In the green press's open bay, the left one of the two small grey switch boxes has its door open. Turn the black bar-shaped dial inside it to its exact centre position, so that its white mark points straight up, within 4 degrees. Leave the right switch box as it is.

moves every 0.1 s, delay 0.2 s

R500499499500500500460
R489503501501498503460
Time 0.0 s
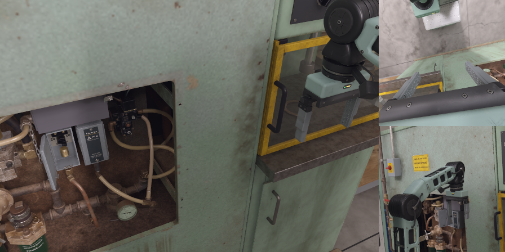C535 R568601391500600500409500458110e610573324

R473508503503495507460
R452515506506491513500
R436519508509489518500
R426522510510488522460
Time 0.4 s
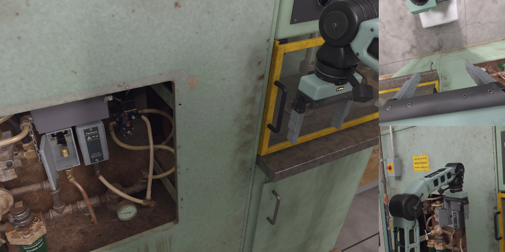C535 R562603392495600502411496454107e610573324

R423523510511488523460
R423523511512489523468
R422522511513489523500
R423522511514490523500
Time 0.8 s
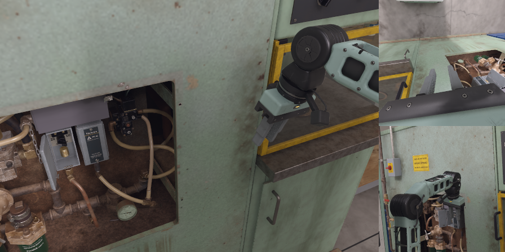C535 R535612396468594511423481440021e608574325

R423522510515491523500
R424521509516493523500
R423520509517495523500
R425519508518497522500
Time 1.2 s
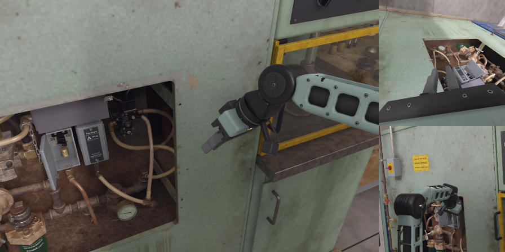C535 R506621400441578521438473427020e604574330

R425518506519499521500
R425516503520502520500
R429513501519505519500
R435510497518507516500e451518514
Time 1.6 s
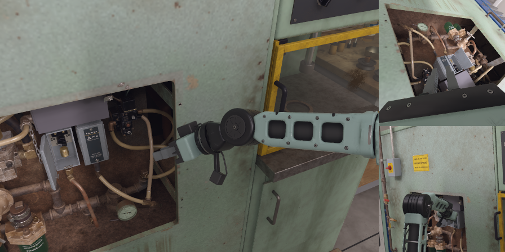C535 R478628403422553533448475418020e595576338

R444506495516510513500e450518504
R449502493516513510500
R452500491515516509500
R451499488516519507500
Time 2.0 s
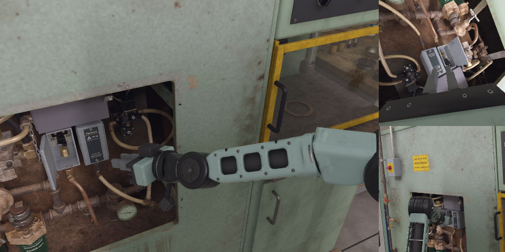C535 R454632403418529550444483419020e578582344

R453497485516522505500
R459495484515522503500
R468495485512520501500
R477495488509515500500
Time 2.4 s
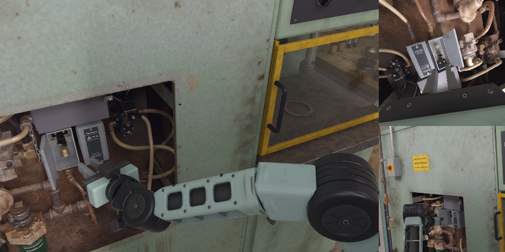C535 R436631399432510573427493432020e557593339

R484496490507511500500
R490497494505507500500
hold
R499498499
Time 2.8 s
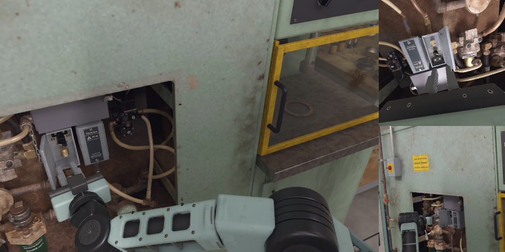C535 R428630395447501585415499447020e541605333

hold
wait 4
R502498499
hold
hold
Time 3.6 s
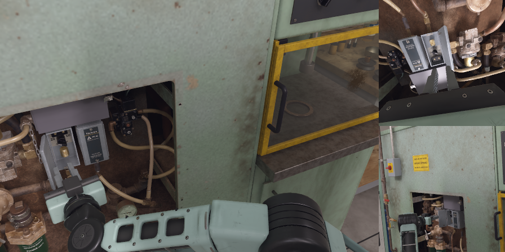C535 R427630394448500586414500448020e539608332

hold
R497503511505500491500
R493507523511500481500
R489511536516501472500
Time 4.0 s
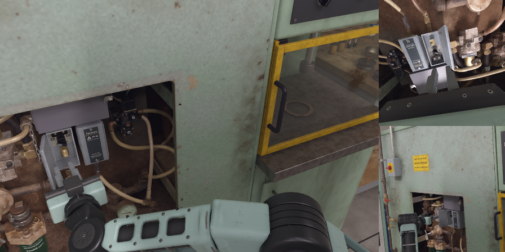C535 R427630394448500586414500448020e539608332

R487510539518501469500
R486509541520501466500
R486506538520500466500
R487504532520500467500
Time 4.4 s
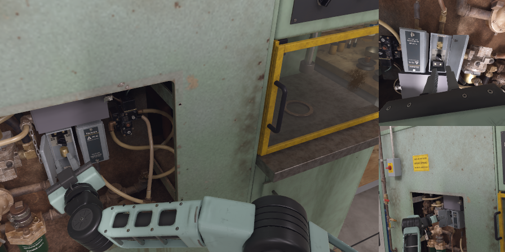C535 R423634408450501586421540454020e535614337

R489501526518501470500
R492500518515501476500
R494499512511500482500
R497499508506500490500
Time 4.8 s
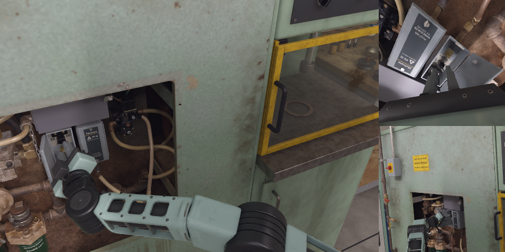C535 R418635420451501587446578469020e529626344

R499498505503500496480
hold
R500498500
R500499499
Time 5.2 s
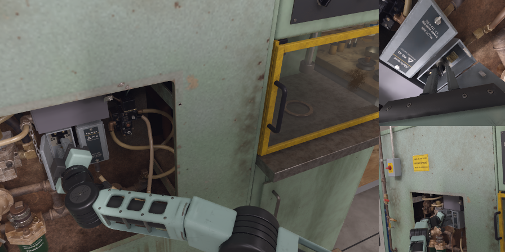C535 R417635423451500587456586475020e527632347

hold
hold
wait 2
R500499499493500511500
R500499499486500523500
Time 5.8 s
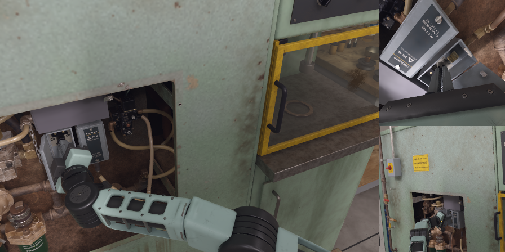C535 R417635423451499587456586476006e527632347

R500499499479500534500
R500499499477500539500
R500499499475500542500
R500499499475499541500
